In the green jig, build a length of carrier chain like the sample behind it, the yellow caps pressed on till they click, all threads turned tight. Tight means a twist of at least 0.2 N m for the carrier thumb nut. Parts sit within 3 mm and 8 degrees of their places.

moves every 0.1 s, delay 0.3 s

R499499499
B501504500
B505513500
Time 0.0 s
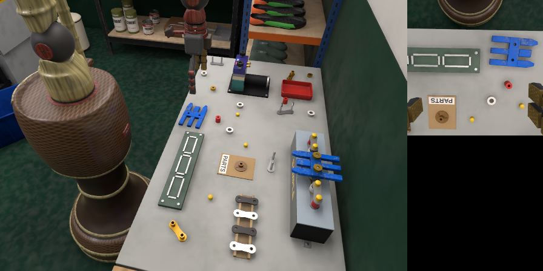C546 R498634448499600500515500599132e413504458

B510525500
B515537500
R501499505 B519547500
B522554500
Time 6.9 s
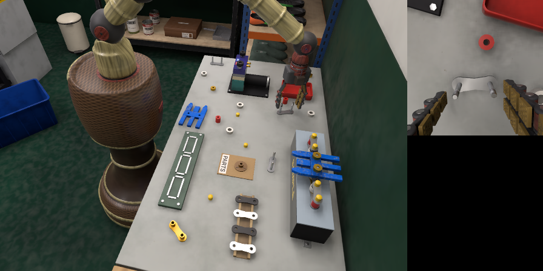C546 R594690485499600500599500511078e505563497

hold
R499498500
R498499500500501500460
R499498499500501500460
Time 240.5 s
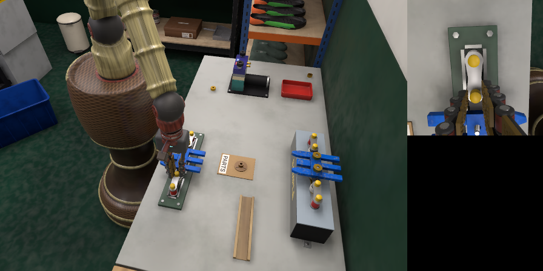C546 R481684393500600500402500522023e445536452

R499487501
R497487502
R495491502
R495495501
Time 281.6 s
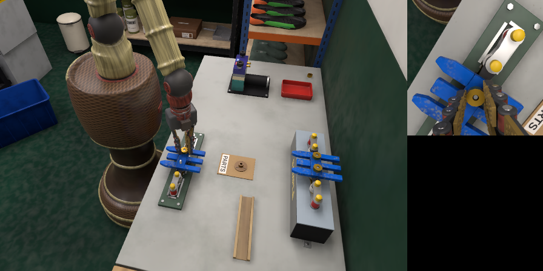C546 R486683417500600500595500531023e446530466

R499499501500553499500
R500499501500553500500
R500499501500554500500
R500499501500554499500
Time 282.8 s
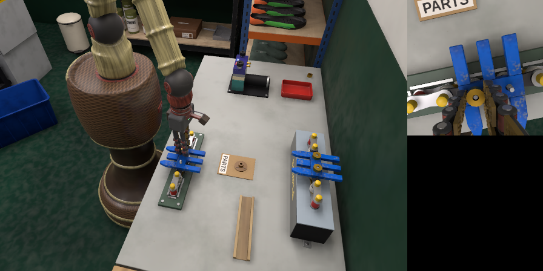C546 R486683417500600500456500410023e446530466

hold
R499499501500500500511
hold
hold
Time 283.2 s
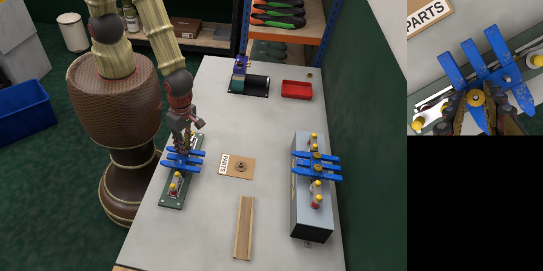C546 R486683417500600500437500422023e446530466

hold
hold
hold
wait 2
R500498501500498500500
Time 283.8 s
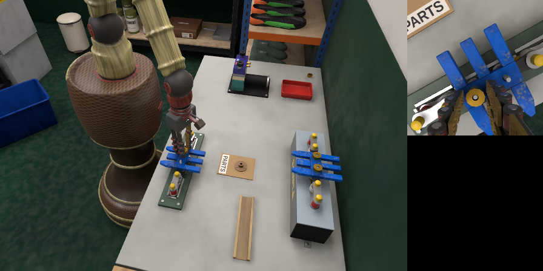C546 R486683417500600500437500422034e446530466

R499498501500489500500
R499498501500477500500
R499498501499463500500
R499498501499452500500
R499498501500447500500
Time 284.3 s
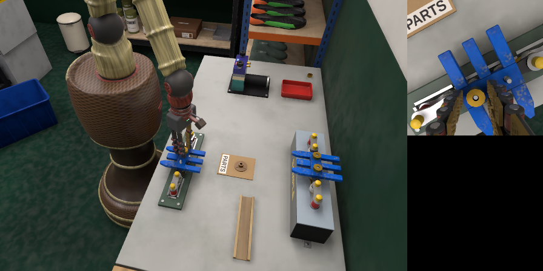C546 R486683417500600500442500418034e446530466

R499499501500447500500
R499499500500447500500
R499498501500446500500
R499498501500446500500
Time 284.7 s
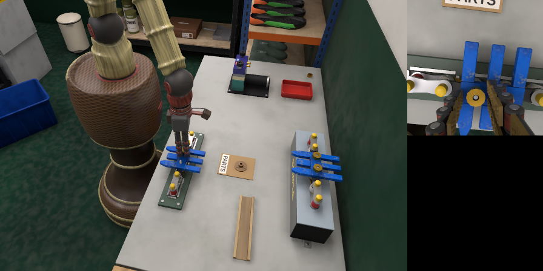C546 R486683417500600500504500400034e446530466

R499498501500447500500
R499498501500447500500
R499498500500446500500
R499499500499446500500
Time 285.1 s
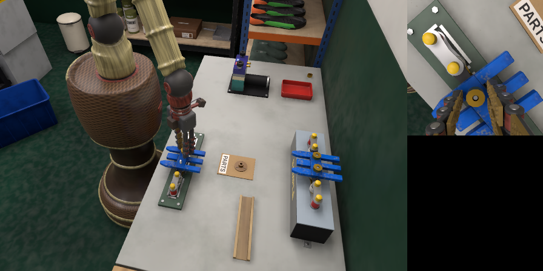C546 R486683417500600500574500432034e446530466

R499499501499447500500
R499498502500447500500
R499498501500446500500
R499498500500446500500
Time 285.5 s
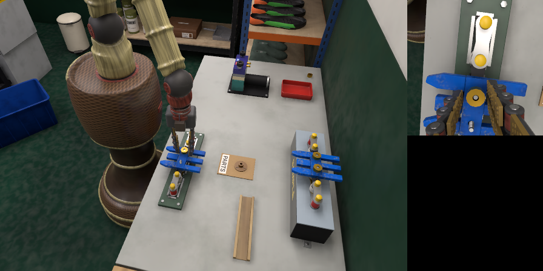C546 R486683417500600500600500505034e446530466

R500498500499447500500
R500498501499447500500
R499498502500446500500
R499498501500446500500
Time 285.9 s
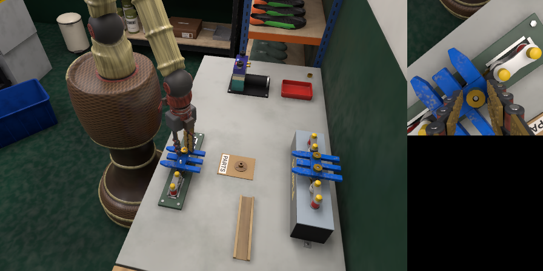C546 R486683417500600500566500575034e446530466

R500499500499447500500
R500499501499447500500
R499498502500448500500
R499498501500457500500
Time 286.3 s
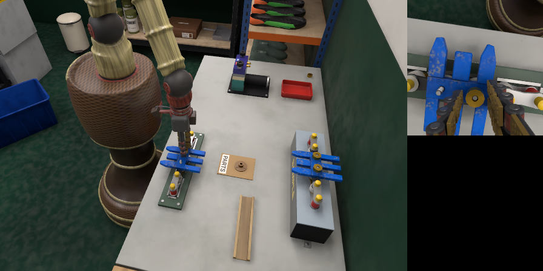C546 R486683417500600500493500600034e446530466

R499498501499469500500
R499498501499483500500
hold
hold
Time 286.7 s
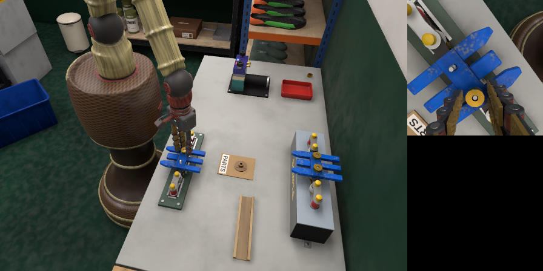C546 R486683417500600500429500570034e446530466

R500499501500501500466
hold
R499498501500500500500
R499498501
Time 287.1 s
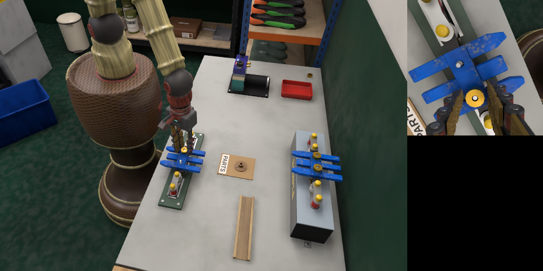C546 R486683417500600500419500558034e446530466

hold
hold
hold
hold
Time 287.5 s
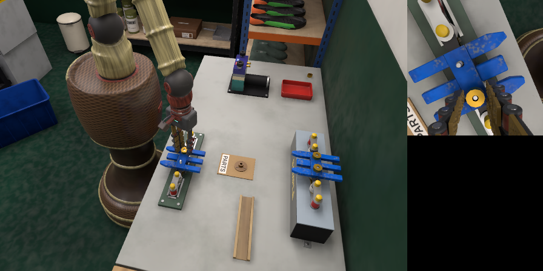C546 R486683417500600500419500559028e446530466

hold
hold
R499498501500502500500
R499498501500511500500
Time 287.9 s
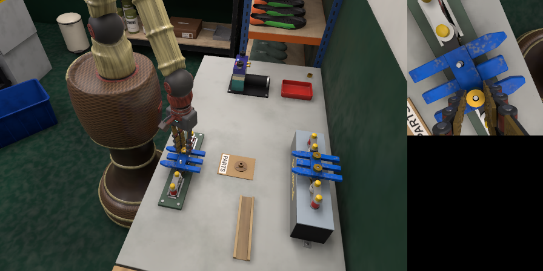C546 R486683417500600500419500559023e446530466

R499498501500523500500
R499498501500537500500
R499499501500548500500
R499499501500552500500
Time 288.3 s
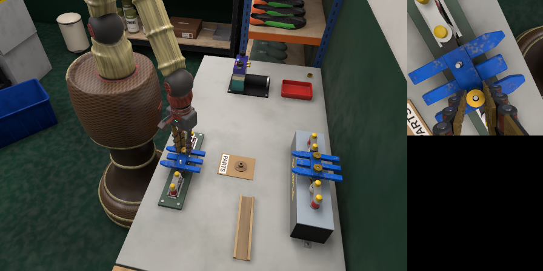C546 R486683417500600500423500564023e446530466

R499499501500553499500
R499499501500554499500
R499499501500554499500
R499499501501553500500
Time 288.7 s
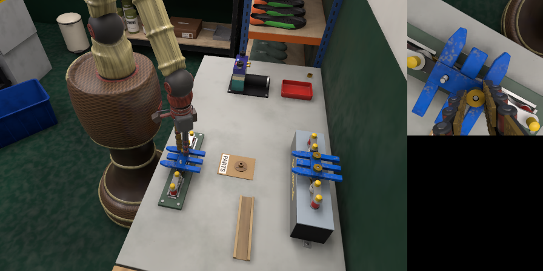C546 R486683417500600500477500597023e446530466

R499499501501553500500
R499499501500554499500
R499499501500554499500
R499499501500554499500
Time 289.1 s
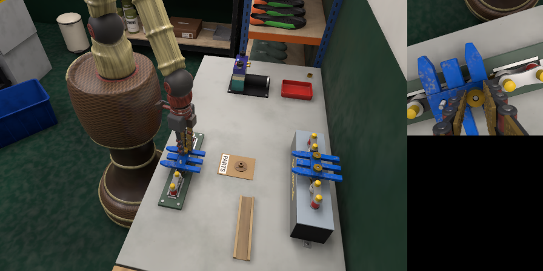C546 R486683417500600500553500585023e446530466

R499499501500554500500
R499499501500554500500
R499499501500553499500
R499499501500553499500
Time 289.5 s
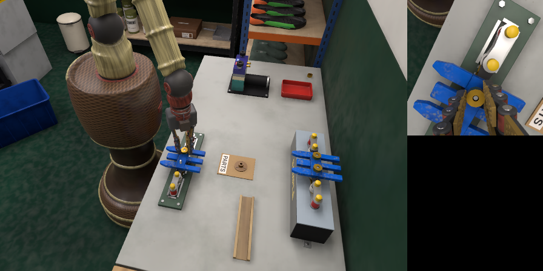C546 R486683417500600500598500521023e446530466

R499499501500554500500
R499499501500554500500
R499499501500553500500
R499499501500553500500
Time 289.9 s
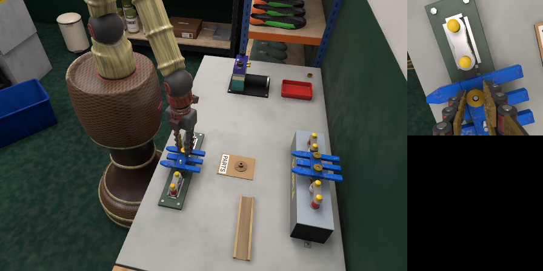C546 R486683417500600500584500446023e446530466

R499499501500554500500
R499499501500554500500
R499499501500552500500
R499499501500543500500
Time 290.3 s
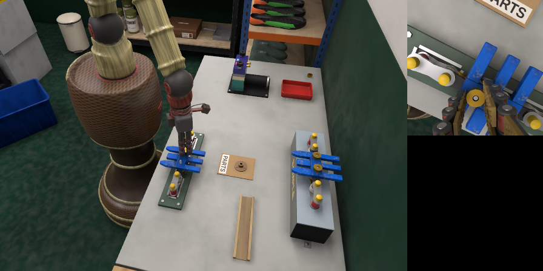C546 R486683417500600500520500402023e446530466

R499499501500532500500
R499499502500518500500
hold
hold
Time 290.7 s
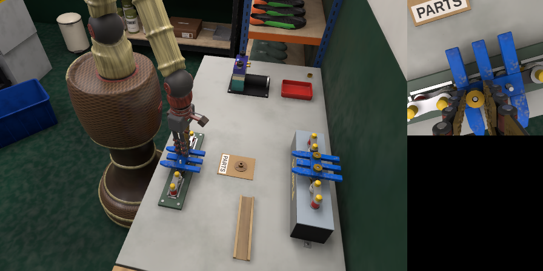C546 R486683417500600500450500413023e446530466

R498499502500501501511
hold
R498499502500501500500
hold
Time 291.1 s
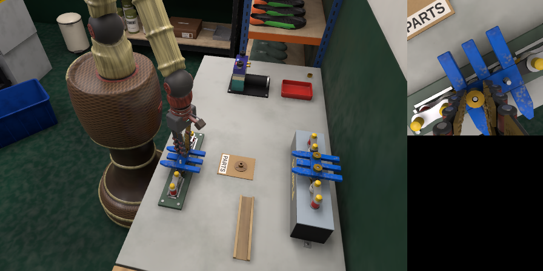C546 R487683417501600500438500422023e446530466

hold
hold
R500498501500498500500
R499498501500489500500
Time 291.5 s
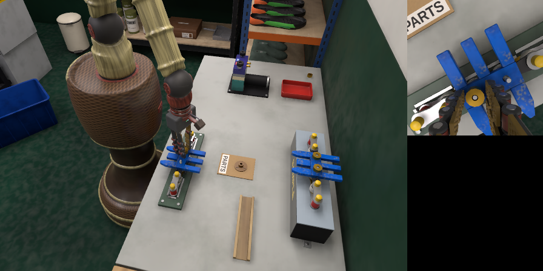C546 R486683417500600500437500422033e446530466

R499498501500477500500
R499498501499463500500
R499498501499452500500
R499498501500447500500
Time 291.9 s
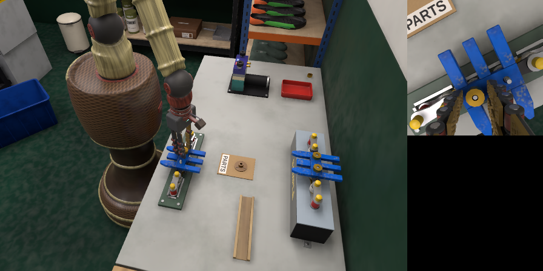C546 R486683417500600500442500418034e446530466

R499498501500447500500
R499498501500447500500
R499498501499446500500
R499498501499446500500
